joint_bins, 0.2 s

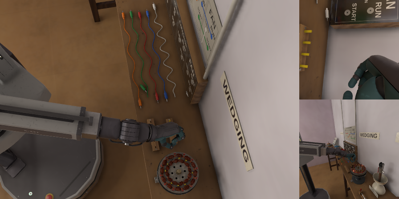R joints -34 79 33 20 -22 -81, 611 387 146, 73 -3 -68, 8 100 4, 0, tips 18 36 104, 19 59 104, 6 36 87, -9 31 78, -18 33 70. Torso joints 691. Base. Camera 694 116 1342, -22 27 -94, 77 64 0

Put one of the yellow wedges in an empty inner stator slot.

114 123 129 21 134 251 0 128 128 128 128 128 128 128 128 128 128 128 128 128 128 128 128 128 128 128
